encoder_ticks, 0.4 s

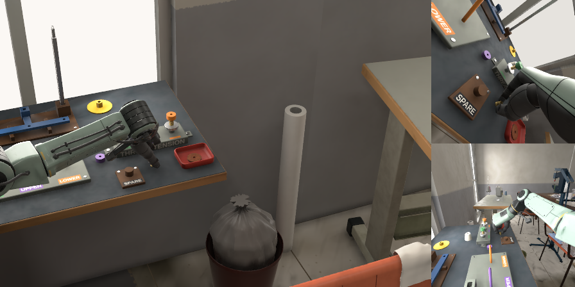R joints 53 6 93 36 -75 -95, 480 -334 801, 21 -34 -91, 85 53 0, 0, tips 19 42 149, 22 68 151, 8 52 82, -14 49 73. Torso joints 692. Camera -969 -651 1916, 81 9 -58, 12 -99 1
2646,2114,3103,2457,1199,969,0,19,42,149,22,68,151,8,52,82,-14,49,73,692

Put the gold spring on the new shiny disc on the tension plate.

2647,2117,3144,2451,1164,995,0,20,49,147,23,61,149,8,53,81,-14,50,71,692
